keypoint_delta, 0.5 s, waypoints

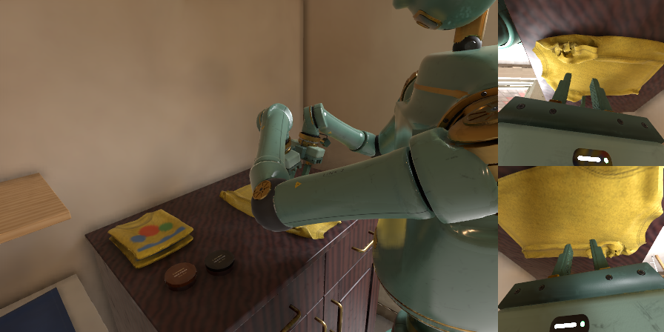R 136 378 875, -29 95 -6, 70 17 -69, 33. L 84 347 767, 14 96 25, -58 -13 80, 36. Base. Camera 487, -2 35 94, 100 6 0

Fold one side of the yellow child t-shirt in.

R527509481516509489493491470 L500500500 B500500500
